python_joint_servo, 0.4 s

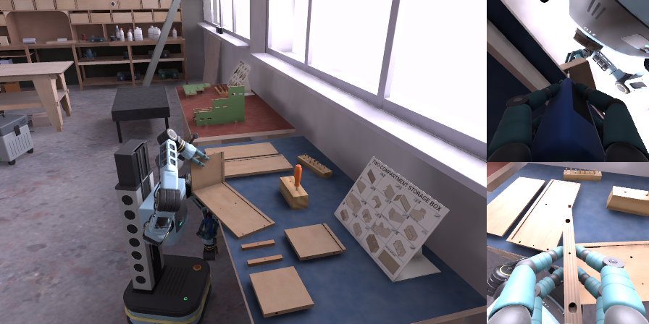R joints 151 24 -62 96 -62 94 -33, 241 26 1010, 59 46 -67, 62 -78 0, 7, tips 18 -10 130, 19 14 131, -19 14 131, -19 -9 130. L joints 28 23 -90 98 30 103 35, 248 29 656, 2 0 100, -47 -88 1, 16, tips 20 15 128, 19 -17 130, -19 -16 130, -19 16 130. Torso joints 272. Base. Camera 653 -1471 1735, -13 89 -43, 99 14 -1
right.servo_j([2.643, 0.414, -1.086, 1.668, -1.076, 1.649, -0.578])
right.gripper.move(0.007)
right.move_thumb(0.018, -0.010, 0.130)
right.move_index(0.019, 0.014, 0.131)
right.move_middle(-0.019, 0.014, 0.131)
right.move_ring(-0.019, -0.009, 0.130)
left.servo_j([0.488, 0.395, -1.564, 1.711, 0.518, 1.791, 0.618])
left.gripper.move(0.016)
left.move_thumb(0.020, 0.015, 0.128)
left.move_index(0.019, -0.017, 0.130)
left.move_middle(-0.019, -0.016, 0.130)
left.move_ring(-0.019, 0.016, 0.130)
torso.move(0.272)
base.move(0.000, 0.000, 0.000)

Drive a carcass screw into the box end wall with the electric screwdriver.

right.servo_j([2.646, 0.415, -1.086, 1.669, -1.075, 1.649, -0.570])
right.gripper.move(0.000)
right.move_thumb(0.018, 0.028, 0.099)
right.move_index(0.019, -0.037, 0.068)
right.move_middle(-0.019, -0.038, 0.068)
right.move_ring(-0.019, 0.039, 0.072)
left.servo_j([0.495, 0.404, -1.557, 1.745, 0.525, 1.765, 0.613])
left.gripper.move(0.001)
left.move_thumb(0.016, -0.021, 0.104)
left.move_index(0.024, 0.034, 0.074)
left.move_middle(-0.015, 0.034, 0.074)
left.move_ring(-0.015, -0.034, 0.072)
